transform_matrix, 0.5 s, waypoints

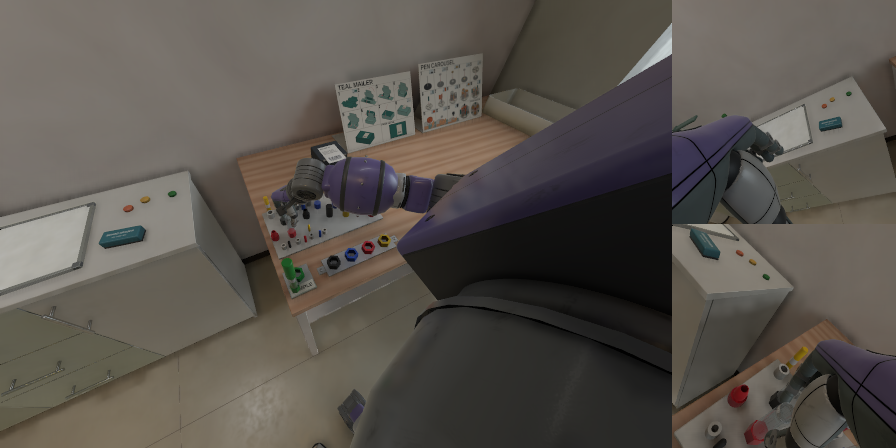R 511 -263 81, 0 0 -100, 100 1 0, 18, tips 15 24 125, 15 70 126, 7 44 74, -10 40 66. L 447 265 445, 0 0 -100, -100 0 0, 96, tips 15 12 123, 21 -106 124, 4 -106 125, -13 -107 122. Base. Head -45 50. Camera 104 -54 577, 45 -45 -77, -71 -71 0
right matrix: -0.015 1.000 0.000 0.511 1.000 0.015 -0.001 -0.263 -0.001 0.000 -1.000 0.081; gripper: 0.018; thumb: 0.015 0.024 0.125; index: 0.015 0.070 0.126; middle: 0.007 0.044 0.074; ring: -0.010 0.040 0.066
left matrix: 0.001 -1.000 0.002 0.447 -1.000 -0.001 -0.002 0.265 0.002 -0.002 -1.000 0.445; gripper: 0.096; thumb: 0.015 0.012 0.123; index: 0.021 -0.106 0.124; middle: 0.004 -0.106 0.125; ring: -0.013 -0.107 0.122
base: 0.000 0.000 0.000
head: -0.785 0.873

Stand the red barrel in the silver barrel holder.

right gripper: 0.004; thumb: 0.015 0.033 0.125; index: 0.015 0.060 0.126; middle: 0.006 0.044 0.074
